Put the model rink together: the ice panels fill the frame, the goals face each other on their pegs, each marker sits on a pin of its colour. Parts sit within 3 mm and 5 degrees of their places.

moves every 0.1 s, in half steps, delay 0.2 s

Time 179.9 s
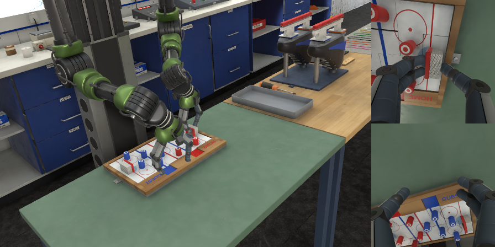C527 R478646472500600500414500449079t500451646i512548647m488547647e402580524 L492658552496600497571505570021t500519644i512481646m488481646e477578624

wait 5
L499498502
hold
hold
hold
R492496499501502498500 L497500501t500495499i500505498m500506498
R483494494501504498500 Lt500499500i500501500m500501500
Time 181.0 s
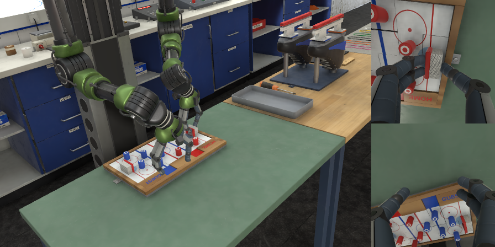C527 R478646472500600500414500449079t500451646i512548647m488547647e402580524 L492658552496600497571505570021t500519644i512481646m488481646e477578625

R468492488500508500500 Lt500501500i500499500m500499500
R455490483500512500500 L499500502t500502500i500497500m500497500
R438492477500518500500 Lt500503500i500496500m500496500
R426492470500522500500 L499498502t500505500i500494500m500494500
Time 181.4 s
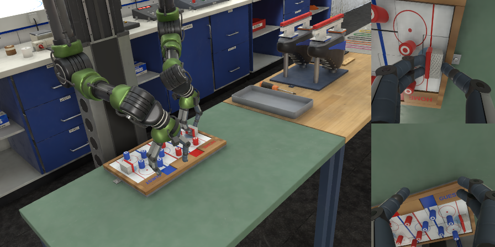C527 R475645471500600500412500452079t500451646i512548647m488547647e401580524 L492658552496600497571505570023t500521645i512480647m488480647e477578625

R413494463500528500500 L499492502t500514500i500487500m500487500
R404494459500530500500 L497488501t500521500i500480500m500480500
R399496457499534502500 L499482502t500522500i500478500m500478500
R398498459499534502500 L502478501t500516500
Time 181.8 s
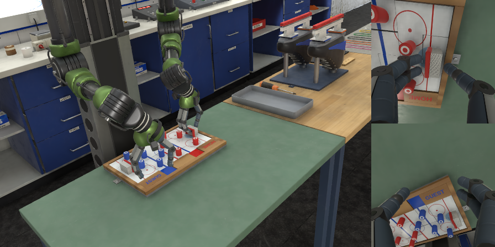C527 R462644465501600500407501464079t500451646i512548647m488547647e397580529 L492658552496600497571505570041t500530645i512471647m488471647e477578625

R399500457499536502500 L515476501
R398502459499536502500 L532476499500502500500
R404504459499534502500 L562474500501504498500
R412506462499532502500 L589472497501508498500
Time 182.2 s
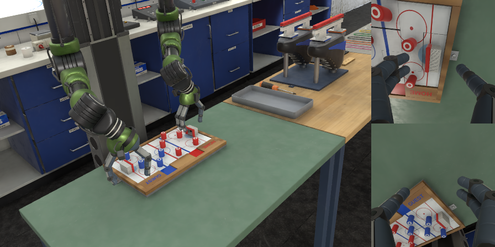C527 R444644457501600500401501485079t500451646i512548647m488547647e395580534 L493654552496600497572505570078t500548645i512453647m488453647e477578625

R426508470499528502500 L615472494501512496500
R439508475499522502500 L631472494501518496500
R457506484499516502500 L641474494502524494500
R470506489499512502500 L641478494502530494500
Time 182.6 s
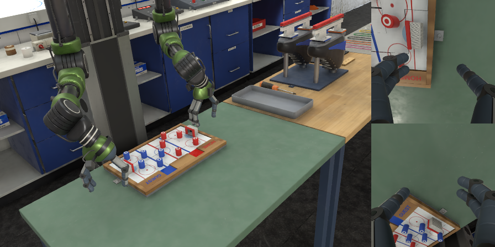C527 R430645451501600500400501504079t500451646i512548647m488547647e396580536 L509649551497600498575504566079t500549645i512452647m488452647e473578623

R483504494 L630484496502532494500
L612490497502530494500
R498498499498500499500 L584496500502524494500
R499498502 L558500499501518496500
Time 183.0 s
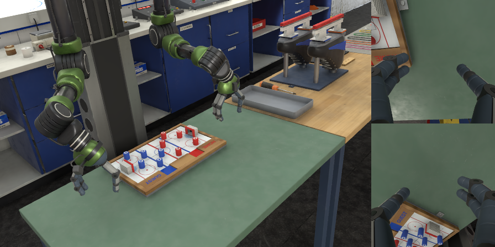C527 R425646449500600500401500510079t500451646i512548647m488547647e397580535 L532646550498600499585502552079t500549645i512452647m488452647e471579614

L530500499
hold
hold
hold
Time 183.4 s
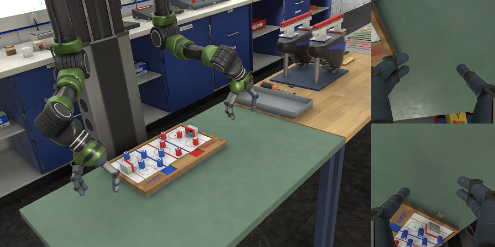C527 R425646449500600500401500510079t500451646i512548647m488547647e397580536 L542646550499600500590501544079t500549645i512452647m488452647e473580610

hold
hold
hold
R499498504
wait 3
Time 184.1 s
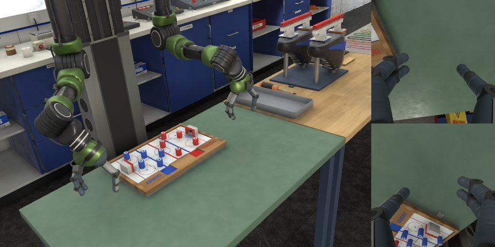C527 R425646449500600500401500510079t500451646i512548647m488547647e397580536 L542646550500600500590500543079t500549645i512452647m488452647e473580609

L499500502
hold
hold
hold
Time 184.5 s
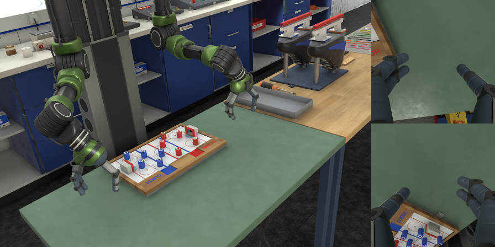C527 R425646449500600500401500510079t500451646i512548647m488547647e397580536 L542646550500600500590500543079t500549645i512452647m488452647e473580609

hold
hold
hold
hold
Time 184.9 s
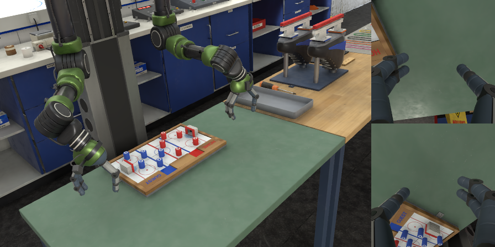C527 R425646449500600500401500510079t500451646i512548647m488547647e397580536 L542646550500600500590500543079t500549645i512452647m488452647e473580609

done
